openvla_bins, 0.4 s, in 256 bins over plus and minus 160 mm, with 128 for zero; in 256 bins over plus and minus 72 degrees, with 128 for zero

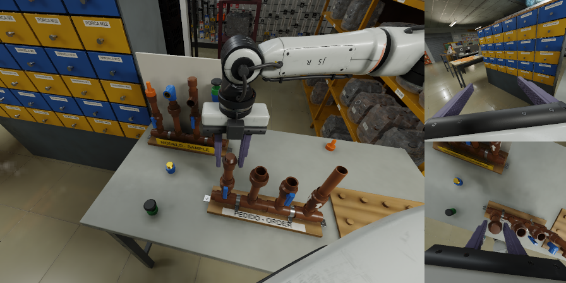R 45 52 478, 0 70 71, 100 2 -2, 46. L -583 230 284, -57 -41 71, 81 -41 41, 128. Base. Head -24 45. Camera 606, 0 -71 -71

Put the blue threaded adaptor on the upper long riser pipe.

128 126 125 128 128 128 122 128 128 128 128 128 128 255 128 128 128 128 128
